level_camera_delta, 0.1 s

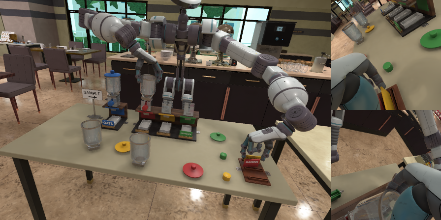R -81 258 989, 7 98 -20, 94 1 35, 79, tips 22 8 153, 30 107 155, 6 108 155. L 438 507 674, -2 100 0, 99 2 -10, 42, tips 21 -16 153, 21 -100 155, 9 -56 78. Base. Camera 1316, 2 41 91, 100 -6 0

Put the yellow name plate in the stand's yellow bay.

R503504497505500504485t501519499i500489500m500494499 L500500500500500500485t501481498i502519498m500500500 B500500500
